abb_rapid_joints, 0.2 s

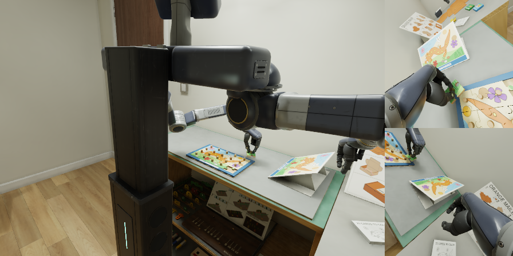R joints 101 98 -99 103 118 -45 -35, 403 -411 190, 3 2 -100, 91 42 4, 12, tips 15 28 125, 15 66 126, 6 44 74, -10 40 66, -21 39 60. L joints 16 51 -58 73 66 -70 -38, 523 -34 82, 1 -4 -100, -23 97 -4, 1, tips 15 -34 124, 18 -55 125, 6 -45 64, -10 -41 57, -21 -41 51. Torso joints 634. Base. Camera -398 -443 518, 71 63 -32, 68 -74 4
T_ROB_R: MoveAbsJ [101.2,98.3,-99.0,102.9,117.9,-45.1,-35.1], vmax, fine, tool0;
T_ROB_R: g_MoveTo 12.3;
T_ROB_R: Set_thumb [14.8,27.5,124.6];
T_ROB_R: Set_index [15.4,65.8,125.6];
T_ROB_R: Set_middle [6.4,43.8,74.4];
T_ROB_R: Set_ring [-9.6,40.4,65.8];
T_ROB_R: Set_little [-21.3,38.7,59.6];
T_ROB_L: MoveAbsJ [15.9,51.3,-58.4,73.0,66.2,-69.8,-38.1], vmax, fine, tool0;
T_ROB_L: g_MoveTo 0.7;
T_ROB_L: Set_thumb [15.0,-34.2,123.7];
T_ROB_L: Set_index [17.6,-55.3,125.3];
T_ROB_L: Set_middle [6.2,-44.5,63.5];
T_ROB_L: Set_ring [-9.9,-41.1,57.0];
T_ROB_L: Set_little [-21.5,-40.9,51.4];
Set_torso [633.8];
Set_base [0.0,0.0,0.0];

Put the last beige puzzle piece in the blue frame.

T_ROB_R: g_MoveTo 11.8;
T_ROB_R: Set_thumb [14.9,26.8,124.6];
T_ROB_R: Set_index [15.3,65.6,125.5];
T_ROB_R: Set_middle [6.1,43.0,73.9];
T_ROB_R: Set_ring [-9.6,40.4,65.1];
T_ROB_R: Set_little [-21.0,38.8,59.1];
T_ROB_L: MoveAbsJ [14.5,53.3,-57.6,68.7,75.5,-77.1,-55.4], vmax, fine, tool0;
T_ROB_L: g_MoveTo 0.0;
T_ROB_L: Set_thumb [16.9,-50.0,118.3];
T_ROB_L: Set_index [18.9,-39.7,118.5];
T_ROB_L: Set_middle [6.2,-44.6,63.3];
T_ROB_L: Set_ring [-10.5,-41.6,56.7];
T_ROB_L: Set_little [-21.1,-40.8,51.6];
Set_base [0.0,0.1,0.0];
